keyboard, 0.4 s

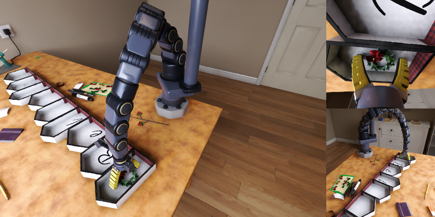R -124 531 306, 0 100 0, 64 0 77, 68. Camera 1299, 0 63 78, 100 0 0

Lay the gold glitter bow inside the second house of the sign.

> r11 x1
